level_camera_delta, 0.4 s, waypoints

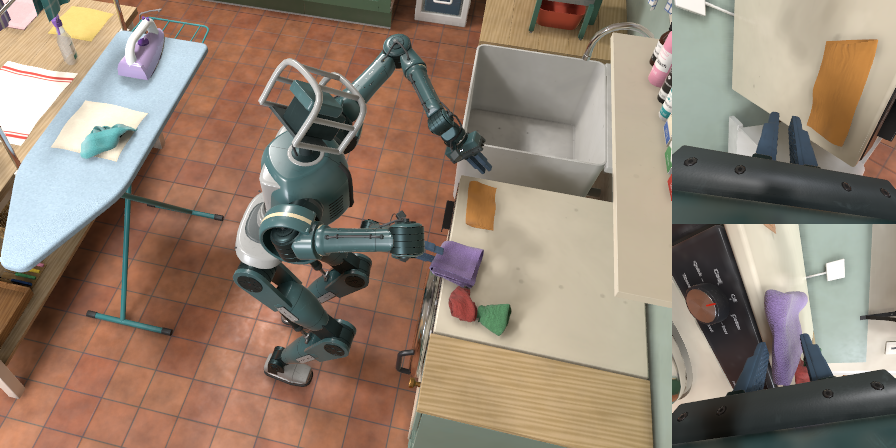R 303 1586 1120, 94 25 -21, 24 -97 -6, 40. L 458 1466 1358, 71 66 -25, -63 75 21, 14. Base. Camera 2458, 0 79 61, 100 0 0

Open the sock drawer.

R475499506500500500500 L500500500 B500500500
